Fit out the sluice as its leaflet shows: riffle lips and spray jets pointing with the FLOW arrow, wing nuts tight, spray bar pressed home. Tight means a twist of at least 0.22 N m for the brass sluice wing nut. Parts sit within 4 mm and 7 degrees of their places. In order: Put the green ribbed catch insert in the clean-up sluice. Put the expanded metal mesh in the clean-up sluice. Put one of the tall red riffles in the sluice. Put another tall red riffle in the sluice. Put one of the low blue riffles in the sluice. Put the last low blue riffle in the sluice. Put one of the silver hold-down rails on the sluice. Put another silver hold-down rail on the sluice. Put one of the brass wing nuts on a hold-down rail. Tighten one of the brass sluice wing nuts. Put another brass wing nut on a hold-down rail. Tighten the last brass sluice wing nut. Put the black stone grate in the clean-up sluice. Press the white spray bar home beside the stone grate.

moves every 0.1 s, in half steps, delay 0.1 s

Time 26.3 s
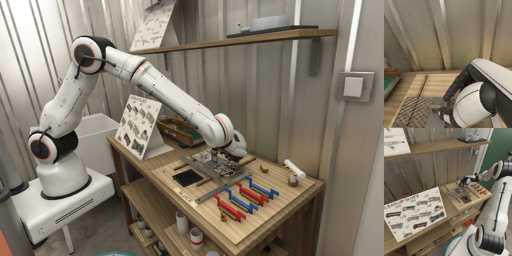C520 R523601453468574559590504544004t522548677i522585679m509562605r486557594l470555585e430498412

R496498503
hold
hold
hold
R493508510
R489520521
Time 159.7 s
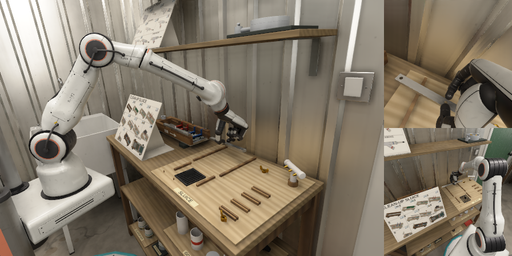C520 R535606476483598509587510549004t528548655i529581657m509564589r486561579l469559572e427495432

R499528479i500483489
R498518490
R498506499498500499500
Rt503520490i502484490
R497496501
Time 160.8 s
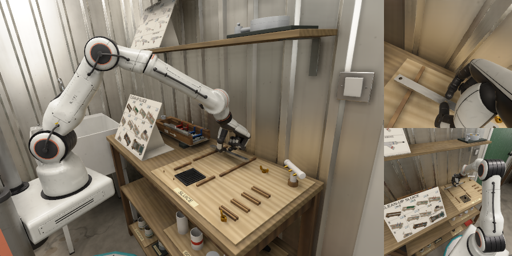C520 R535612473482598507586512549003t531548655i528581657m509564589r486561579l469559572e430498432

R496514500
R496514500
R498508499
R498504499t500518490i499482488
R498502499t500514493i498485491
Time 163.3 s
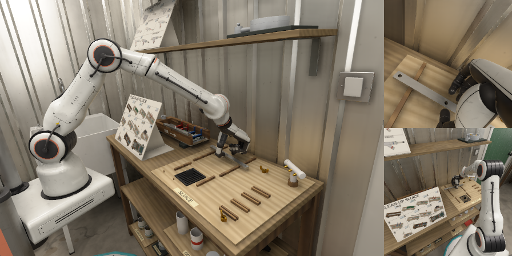C520 R535615473482598508586512549022t524536655i524597656m509562605r486557594l470555585e431498432

R498444499
R498436499
R498442499
R496464498
R497482501
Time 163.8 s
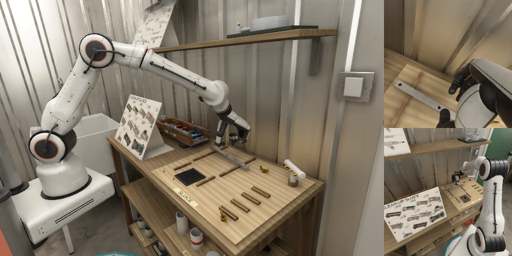C520 R535602473483598508586512549022t524536655i524597656m509562605r486557594l470555585e426494431

hold
hold
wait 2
Rt500497505i499505508
Rt500483517i497521519
Rt499467521i497539519
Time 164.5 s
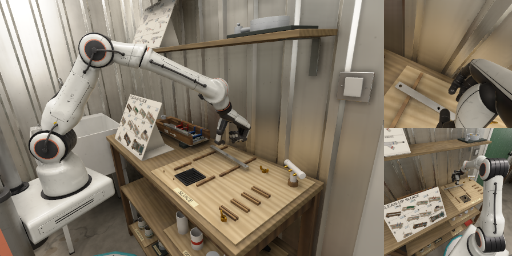C520 R535601473482598507586512549026t524534658i523601662m509562605r486557594l470555585e426494431

Rt501457513i500538510
Rt499468503i501527500
Rt498484499
Rt497495499
Rt498497499
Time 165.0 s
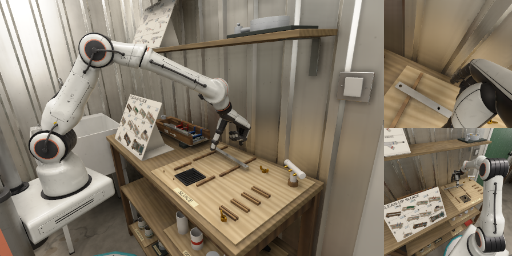C520 R535601473482598507586512549097t522487676i521648676m509562605r486557594l470555585e426494431

hold
R501496498503500499500t500510501i500488502
R504492497505502498500t500516502i500482502
R511490496507504495500t500516501i500484501
R518492496512504490500t500512500i500488500
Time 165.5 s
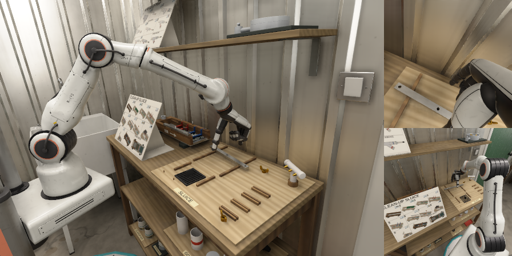C520 R536600473483598510587510548079t522498677i521633678m509562605r486557594l470555585e426494431

R521496493516504490500t500511500i500488500
R525500490520506492500t500513500i500488500
R521502488523508494500t500512500i500488500
R511502483524508496500t500510500i500488500
R494504477525508499500t500510500i500488500
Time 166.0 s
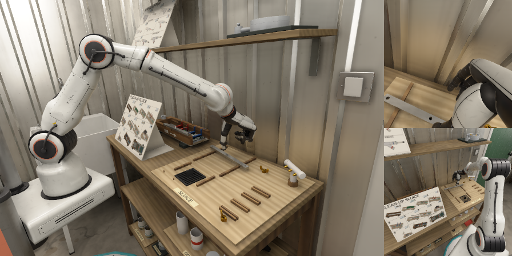C520 R543600472491596527590496544050t522517677i521614678m509562605r486557594l470555585e429496427

R475510470525508504500t500509500i500488500
R464516469521508506500t500509500i500488500
R468518475518504509500t500510500i500495500
R479518485512502508500t500510500i500495500
R488518492t500503499i500495499r500500499
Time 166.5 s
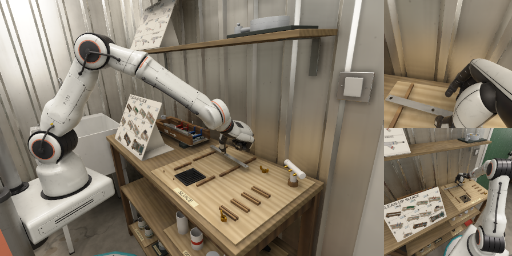C520 R537604465488588545592493538027t522532677i522599678m509562605r486557594l470555585e429496421

R494512499t501511497i502483496m500500497r500500497l500500497
Rt500502500i500499500m500500501r499500500l501500500
Rt500508499i500495499m500500499r500500499l500500499
Rt499496502i498508502m500500502r500500502l500500502
Rt500498501l500500501
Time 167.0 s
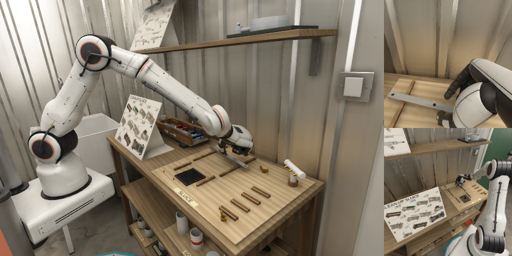C520 R536606465487588546592494538014t522541675i522590677m509562604r486557593l470555584e430497421

R497504505
R495516515t500499500
R494526521
R494528526
R494524521
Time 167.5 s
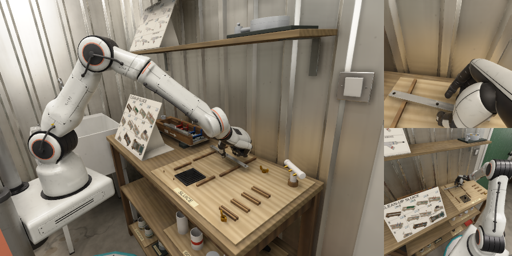C520 R535610468487588546592494538020t522537677i521595678m509562606r486557594l470555585e431498423

R495518515
R496510509
R496504504499500497500
hold
hold
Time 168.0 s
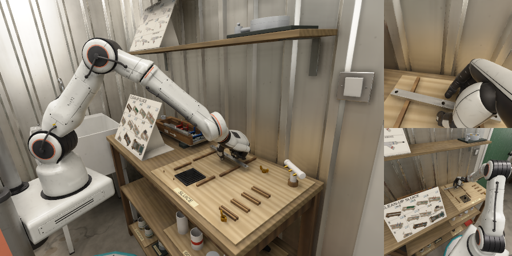C520 R535614471488588546592493538020t522538676i521595678m509562606r486557594l470555585e432499424

hold
hold
Rt499504500i500495500
hold
Ri500495500
Rt499504500i500495500
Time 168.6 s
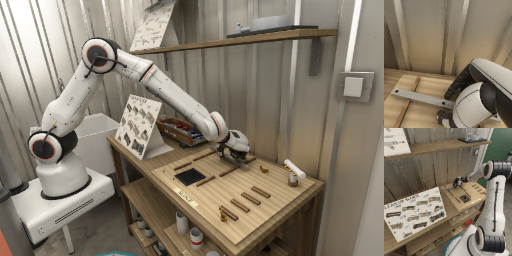C520 R535614471487588546592494538015t522540677i522590678m509562606r486557594l470555585e432499424

Rt499504500i500495500
Rt499505500i501494500
Rt499505500i501494500
Rt499505500i501494500
Rt499505500i500500499
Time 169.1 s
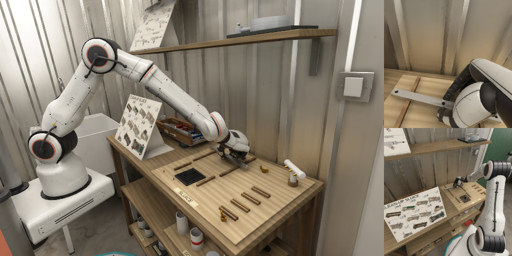C520 R535614471488588546592493538007t523545677i523583679m509562606r486557594l470555585e432499424

Rt499502499i500498499
Rt499508497i501491497m500500498r500500498l501500498
Rt499514496i502484496m500499495r500500496l501500496
Rt500518495i503482494r500500496
Rm500500495r500500496l501501496
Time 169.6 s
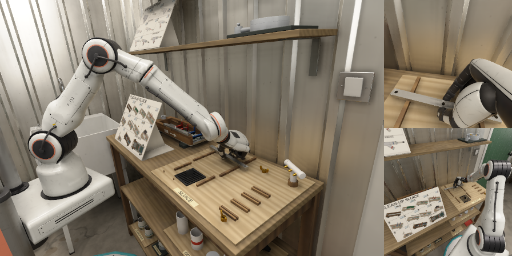C520 R535614472488588546592493538004t523546677i523581678m509561601r486557590l470556581e432499424

Rt500518495i503483494m500500495r500500496l501501496
Rr500501496
R498498499m500500496r500501496l500501497
R498494499m500500496r500501496l500501497
R498486499t500516495i502486495m500500496r499501496l500501497
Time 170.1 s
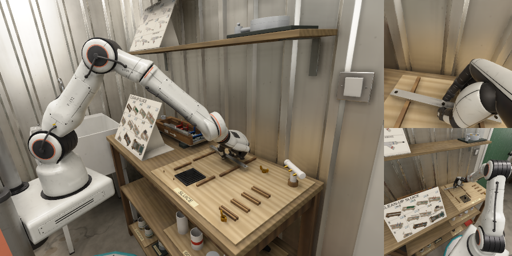C520 R535614472488588546592493538004t522546677i523581678m509562595r486557584l470557576e432499424

R498476499t500510497i501491497m500500496r499501496l500501497
R498472499i501492498m500501496
R498476499t501509498i501493498r500502498l500501498
R498482499t502511497i502490497m500502498
Rt502512497i502488496r500502499
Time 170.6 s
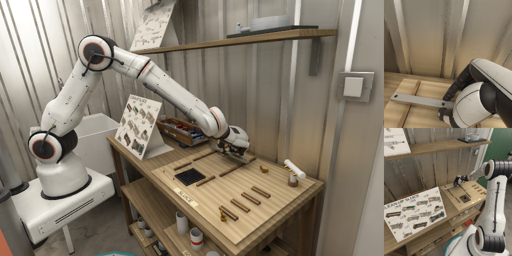C520 R535609471488588546592493538005t522546677i523582679m510563590r486559580l469559572e429496424

Rt501514496i502486495r499502499
Rt501516496i502485495
Rt502518495i503484494
R496488504i503483494
R494472513
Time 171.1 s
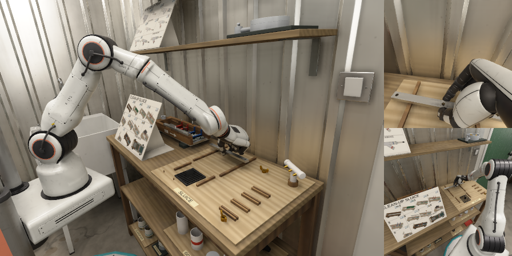C520 R535608472488588546592493538005t522546677i523581678m510564589r485561579l469559572e429496424

R487456527
R478446543500498500500
R471438562499496502500
R467438575499496502500
R462444584499496502500
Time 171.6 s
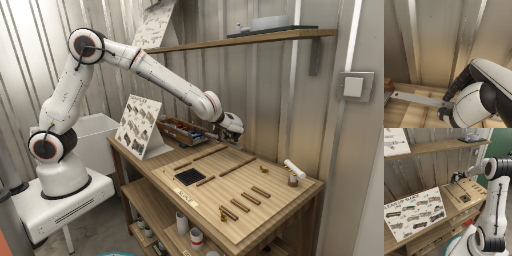C520 R529594485487588545592494539005t522546677i523581678m510564589r485561579l469559572e420490428

R460456589501496503500
R459468596502494501500
R457480599502494501500
R456488597501496503500
R457494595499496502500
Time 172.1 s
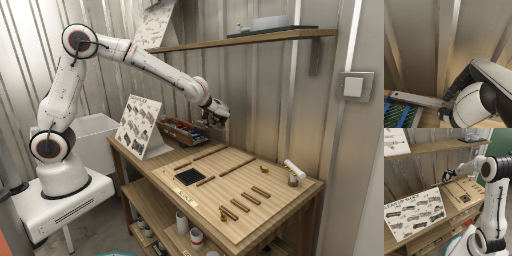C520 R517587511483588545590495543005t522546677i523581678m510564589r485561579l469559572e413487435

R455496598500496500500
R455496598502496501500
R455496598502496501500
R459498596502496501500
R458498597502496501500t503518494
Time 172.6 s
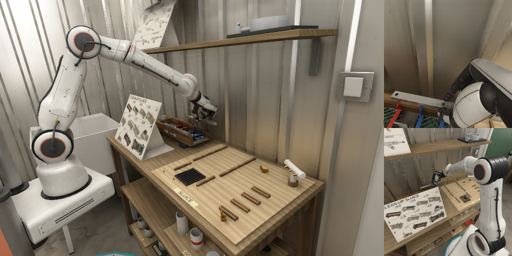C520 R503587541480588544588497547005t522546677i523581678m510564589r485561579l469559572e410488444

R459500591502496501500
R468504573
R476518553500498500500
R486522529
R496518509
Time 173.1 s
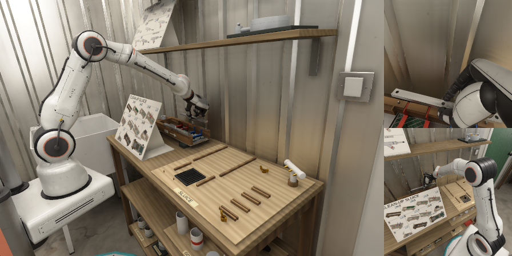C520 R497590556478588542587498549005t523546676i523581678m510564589r485561579l469559572e411491451

R498508499
R500502496
hold
hold
hold
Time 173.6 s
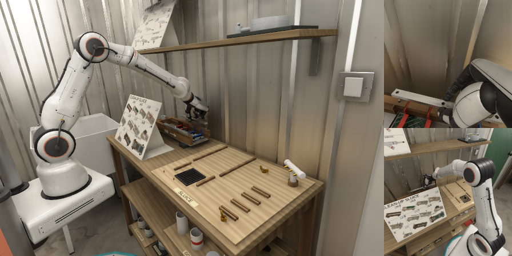C520 R497592556478588543587497549005t523546676i523581678m510564589r485561579l469559572e412491452

R498500499503498499500
R498502499504494500500
R501504498506492501500
R501504498504496500500
R499508497
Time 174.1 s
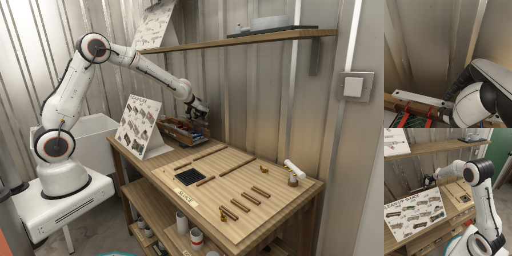C520 R497593557477586545585496552005t523546676i523581678m510564589r485561579l469559572e413492452

R498508499
R499508497
R499508497
R498506499
hold
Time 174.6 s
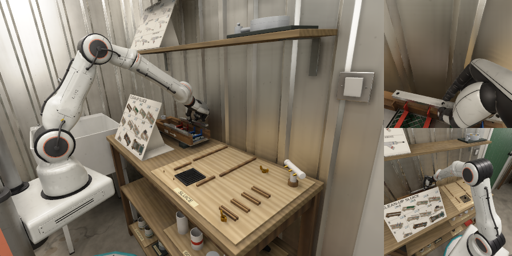C520 R497596557477586545585496552005t523546676i523581678m510564589r485561579l469559572e414493453

hold
R499498497
hold
hold
hold
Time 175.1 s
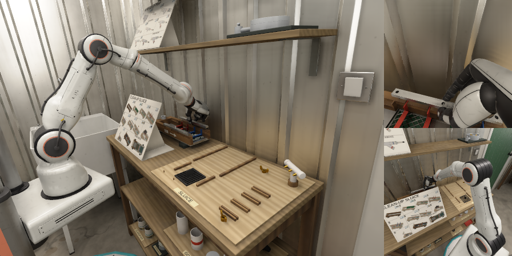C520 R497596557477586545585496552005t523546676i523581678m510564589r485561579l469559572e414493453

hold
R498498499499500497500
R498502499
R496504498
R499508497
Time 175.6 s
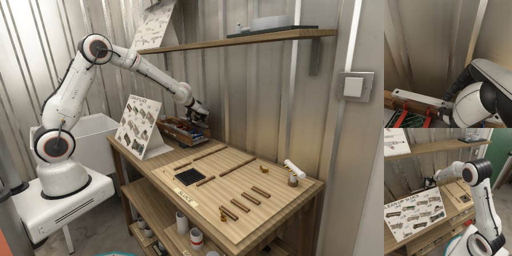C520 R497597557478587545585495552005t523546676i523581678m510564589r485561579l469559572e414493453

R498508499
R498510499
R498510499
R499506497
hold
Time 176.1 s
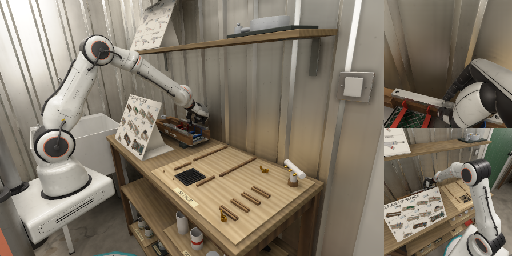C520 R497600557478587545585495552005t523546676i523581678m510564589r485561579l469559572e415494454

hold
R498500499t501517495i503484494
Rt500508498i501492498
Rt500499500i499500500
R498500499i499501500
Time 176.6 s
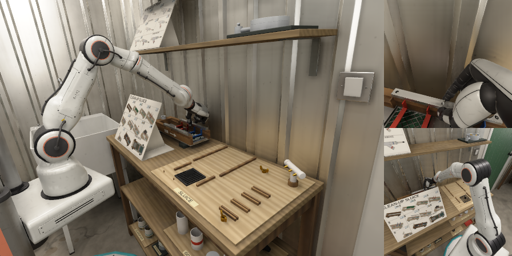C520 R497600557478587545585495552007t523545677i522582679m510564589r485561579l469559572e415494454

Rt500499500i500502500
Rt500498500i500502500
Rt500497500i500503500
Rt499491500i499512500m500501504r500499502l500499502
Rm499498509r500497509l501497508
Rt499496500m500495509r500498506l501498506
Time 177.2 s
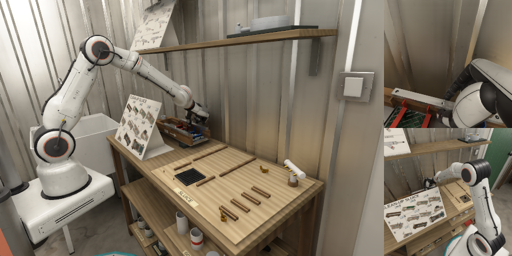C520 R497600557478587545585495552018t523538677i522590678m510564592r485560581l469558573e415494454

Rt499501500m499498508r500499504l502497505
Rm500502505r501498505l501498504
Rm500502505
Rr500499504
Rr500500503l500501502
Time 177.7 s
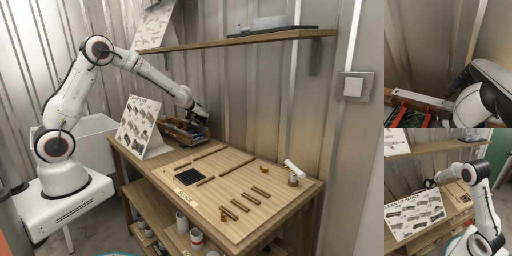C520 R497600557478587545585495552020t522538677i522596679m509562604r486556591l470554582e415494454

Rm499499502
Rr500501502l500501502
hold
R499488497t500497500i500502499
R499472497
R501454480498500495500
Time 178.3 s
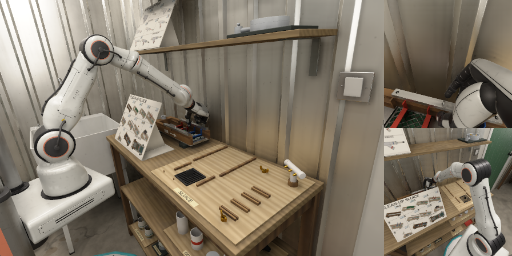C520 R497597557478587545585495552022t521535677i522597678m509561606r486557594l469556585e414493453

R502448452497502492500i499501500
R506450425496504487500
R511458407495504484500
R519472400492502485500
R529482398490502484500
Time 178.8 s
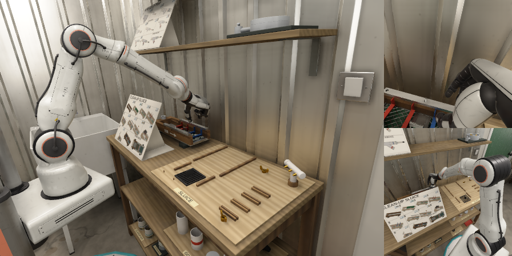C520 R502585534492591541586485549024t521535677i522598678m509561606r486557594l469556585e404484441

R536488397488504483500
R538492398486504484500
R539496401485502486500
R542498398485502486500
R544498399485504486500
